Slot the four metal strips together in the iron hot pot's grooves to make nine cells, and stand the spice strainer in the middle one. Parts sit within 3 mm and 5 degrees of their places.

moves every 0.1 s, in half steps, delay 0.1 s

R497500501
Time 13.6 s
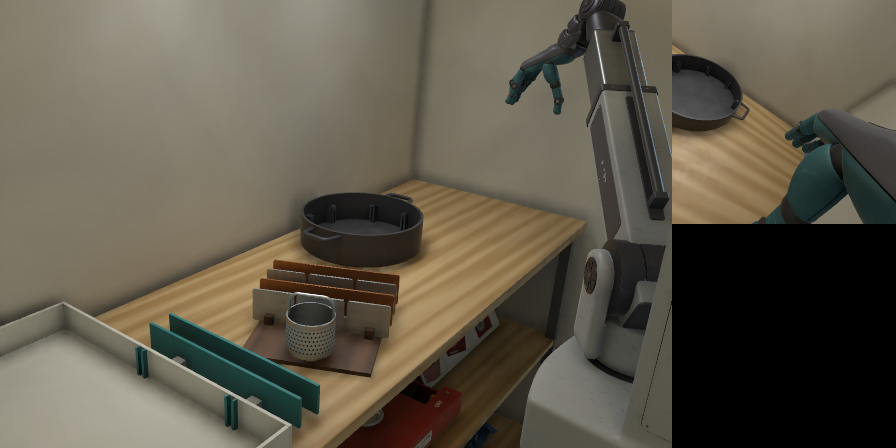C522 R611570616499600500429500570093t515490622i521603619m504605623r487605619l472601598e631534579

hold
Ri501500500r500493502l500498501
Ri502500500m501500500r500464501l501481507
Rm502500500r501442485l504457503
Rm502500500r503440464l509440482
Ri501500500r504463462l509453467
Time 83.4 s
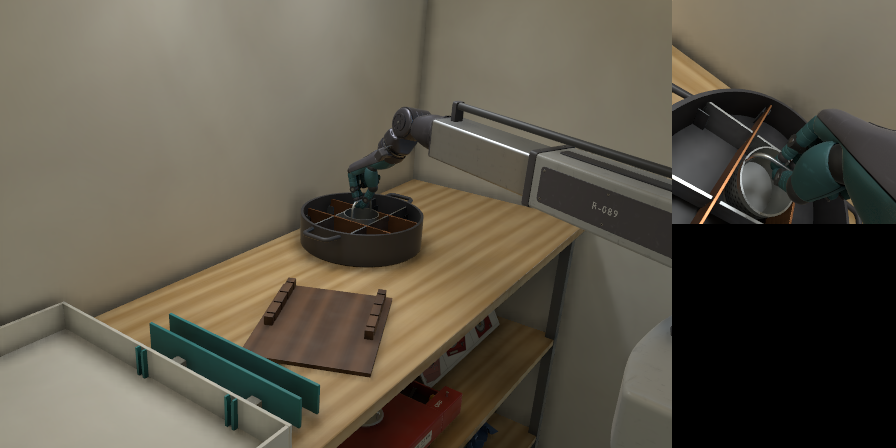C522 R521631612500600499425500566000t515546621i523553621m505550623r492528564l483531557e557580576

hold
Rt502512494i499495498m500494496
Rt501504498i500498499m500498499r500500499
Rt500499500i500501500m500501500r500500501
Rr499500500
Rt500495500i500504501m500506500r500500503l500501504
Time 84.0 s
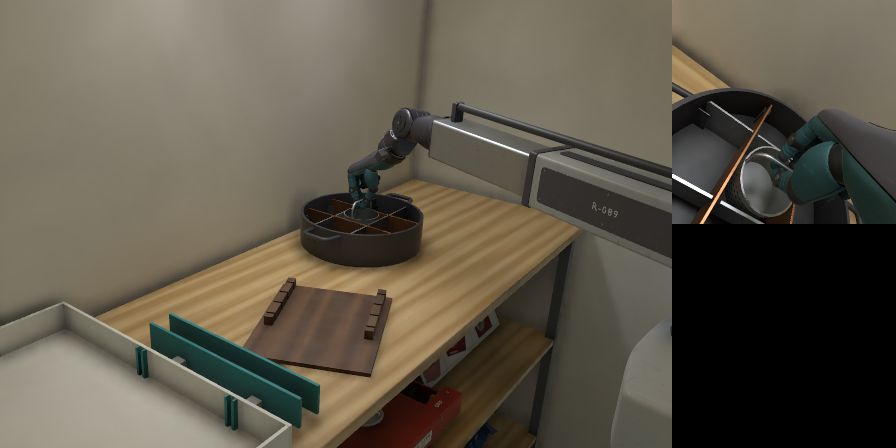C522 R521631612500600499425500566000t515544621i523554621m504551623r492528564l483531557e557581576

Rt500491500i500508502m500509500r500502506l500500508
Rt500489501i501510502m501511500r500502508l500500510
Rl500500506
Ri500503500m501504500r500501503
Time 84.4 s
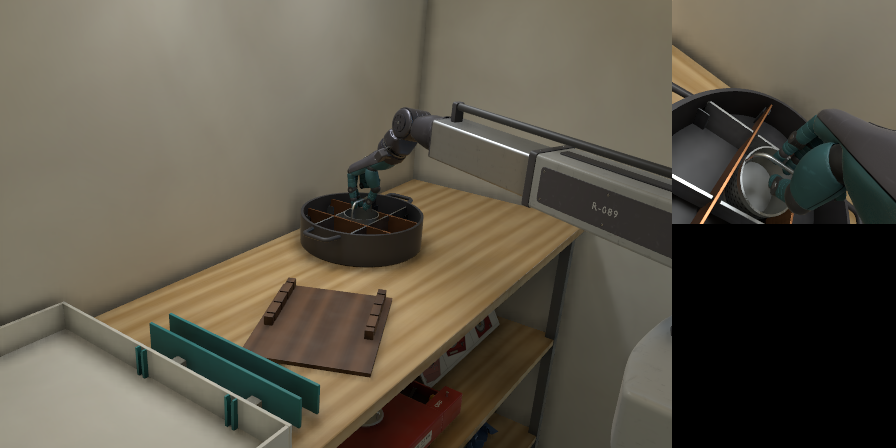C522 R521631612500600499425500566012t515535622i523563623m505561623r492530573l482531565e557581576

Ri500499500m501501500r500501503l500501502
R502498501t500498500i500499500m501501500l500501502
R502484501t500495500i500503500m501504500r499501503l500501502
R500464500t500492500i500507500m500508500l500500503
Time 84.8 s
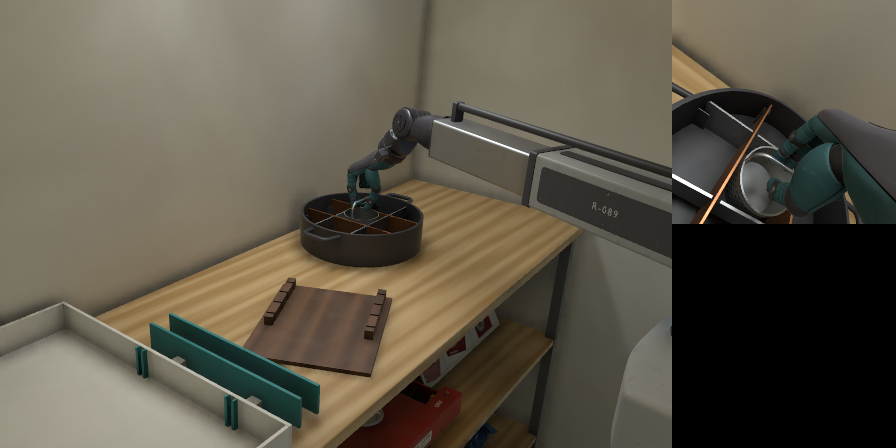C522 R521631612500600499425500566016t515532622i524564623m506563623r492531576l482532567e557580576

R500438500t500490500i500510500m500510500l500500503
R500418500t500492500i500508500m500508500l500500502
R502408501502500501500
R502412501
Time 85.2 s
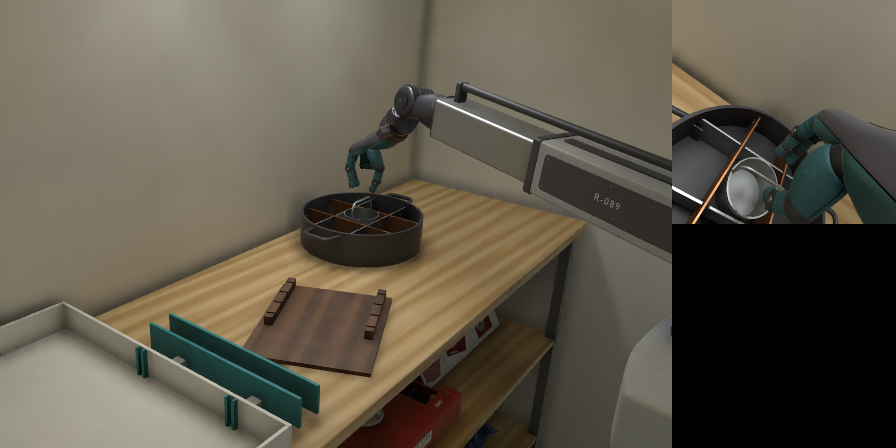C522 R521616612499600499425500566038t515522622i524574623m506574623r491532578l482532570e558570576

R500432500
R499456502
R499478502
hold
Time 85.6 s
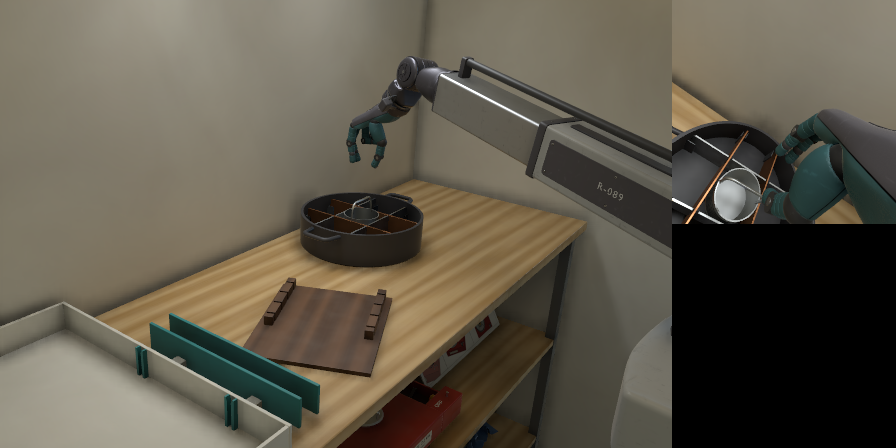C522 R521604612499600500425499566040t515520622i524575623m507575623r491532578l482532570e558558576

hold
hold
hold
hold
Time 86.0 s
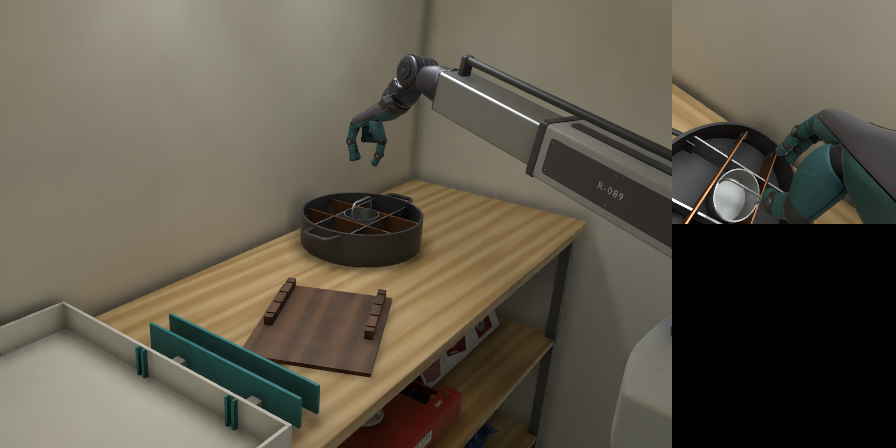C522 R521603612499600500425499566040t515520622i524575623m507575623r491532578l482532570e558557576

hold
hold
hold
hold
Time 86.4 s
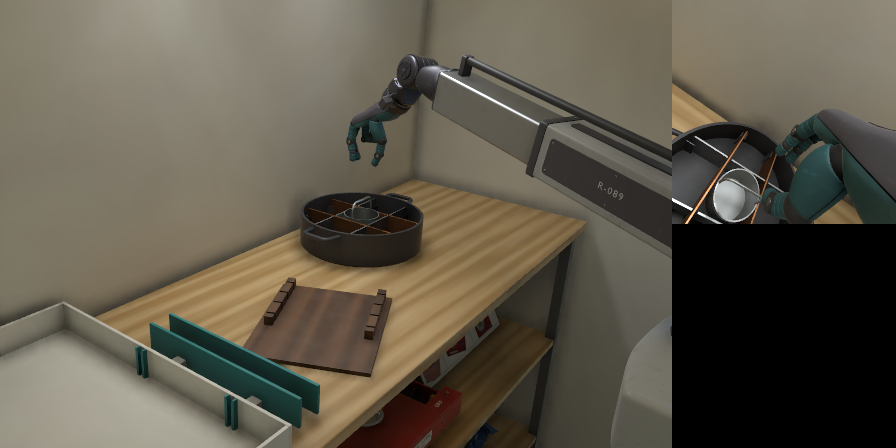C522 R521603612499600500424499566040t515520622i524575623m507575623r491532578l482532570e558557576

done
